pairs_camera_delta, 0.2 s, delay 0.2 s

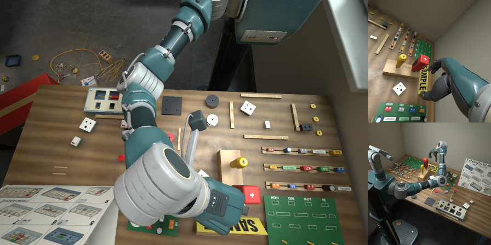R 68 159 375, 0 34 94, 93 34 -12, 62, tips 15 8 124, 24 85 125, 6 85 125, -10 40 66, -22 39 59. Base. Camera 667, 1 -33 -95

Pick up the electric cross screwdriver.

position x=+88 y=+4 z=-5 rotation rx=+0.6 ry=-6.8 rz=-20.3 grip=+1 thumb thumb_x=+0 thumb_y=-1 thumb_z=+0 index index_x=+0 index_y=+0 index_z=+0 middle middle_x=+0 middle_y=+0 middle_z=+0 ring ring_x=+0 ring_y=+0 ring_z=+0 little little_x=+0 little_y=-1 little_z=+0 | base forward=+0 left=+0 turn_left=+0.0
